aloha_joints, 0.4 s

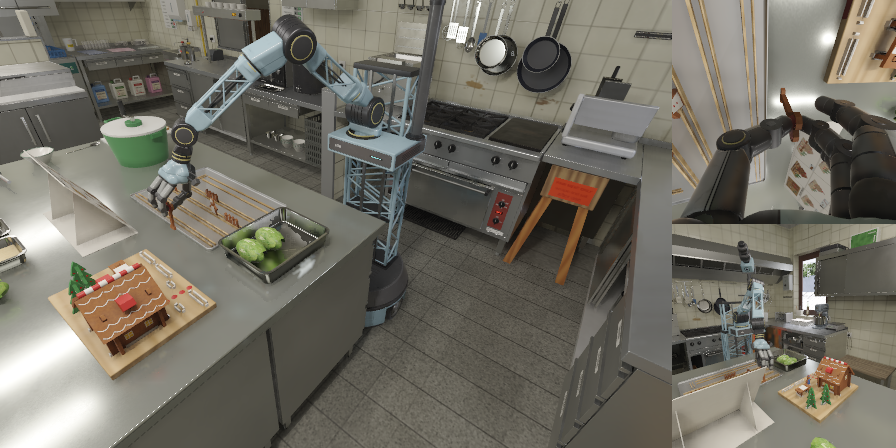R joints 2 49 -24 86 27 30 -38, 866 -275 132, 30 -17 -94, 95 5 29, 3, tips 0 0 171, 30 49 178, 0 26 179, -30 49 178. Torso joints 568. Base. Camera 1345 827 794, -66 -49 -57, -62 79 3
[0.034, 0.850, -0.420, 1.505, 0.466, 0.527, -0.659, 0.02, 0.000, 0.000, 0.171, 0.030, 0.049, 0.178, 0.000, 0.026, 0.179, -0.030, 0.049, 0.178, 0.568, 0.000, 0.000, 0.000]

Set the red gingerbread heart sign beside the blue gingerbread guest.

[-0.114, 0.926, -0.502, 1.371, 0.446, 0.635, -0.492, 0.00, 0.000, 0.002, 0.170, 0.030, 0.048, 0.178, 0.000, 0.020, 0.177, -0.030, 0.050, 0.179, 0.569, 0.000, 0.000, 0.000]
